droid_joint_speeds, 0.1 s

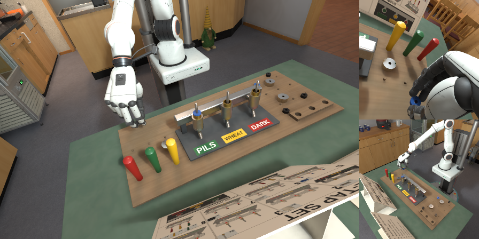R joints 39 5 126 30 18 -49, 507 -289 83, 1 0 -100, 91 -42 1, 16, tips 21 46 177, 34 82 178, 9 84 178, -14 59 84, -30 57 76. Torso joints 462. Base. Camera 1019 -262 518, -69 16 -70, 36 92 -14

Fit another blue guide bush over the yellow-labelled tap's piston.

[-0.43, -0.29, -0.05, -1.15, 0.22, 1.37, 0.99, 0.000, 0.000, 0.000, 0.000, 0.000, 0.000, 0.000, 0.000, 0.000, 0.000, 0.000, 0.000, 0.000, 0.000, 0.000, 0.000, 0.000, 0.000, 0.00]
